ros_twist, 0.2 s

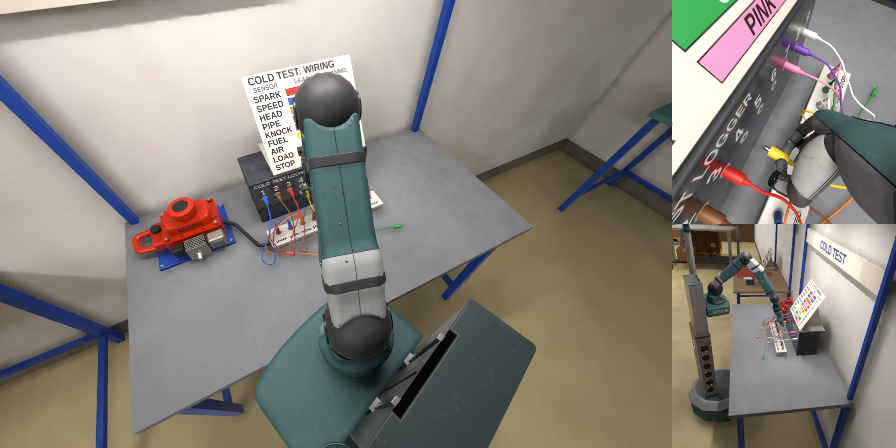R 524 -269 131, 51 38 -77, -30 -76 -58, 1, tips 18 35 106, 19 57 107, 7 45 63. Base. Head -46 54. Camera -8 120 849, 42 -42 -81, -71 -70 0

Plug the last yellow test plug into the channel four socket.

twist: {linear: {x: 0.072, y: -0.027, z: -0.047}, angular: {x: 0.00, y: 0.00, z: 0.06}}
gripper: {position: 0.000}
thumb: {thumb_x: 0.000, thumb_y: 0.000, thumb_z: 0.000}
index: {index_x: 0.000, index_y: 0.000, index_z: 0.000}
middle: {middle_x: 0.000, middle_y: 0.000, middle_z: 0.000}
cmd_vel: {linear: {x: 0.000, y: 0.000}, angular: {z: 0.00}}
head: {pan: 0.00, tilt: 0.00}
